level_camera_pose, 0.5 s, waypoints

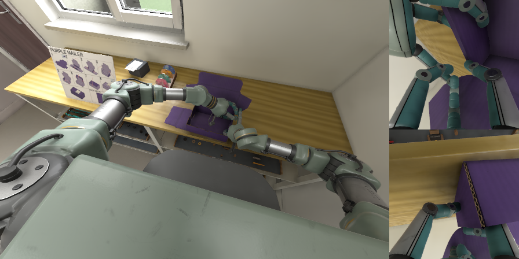R 206 625 364, 4 79 62, -68 -43 60, 85, tips 0 7 138, 21 15 152, -102 59 121. L 208 547 409, 81 58 -4, -57 81 13, 22, tips 0 30 151, 12 -3 146, -12 -7 146. Base. Head 15 59. Camera 659, 0 86 51, 100 0 0
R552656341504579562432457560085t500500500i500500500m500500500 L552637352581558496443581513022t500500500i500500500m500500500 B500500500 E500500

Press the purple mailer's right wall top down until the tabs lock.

R551656341505579561432458560069t500509493i484487492m502499502 L534636353574566484443573537014t500485495i500496500m500499500 E499500
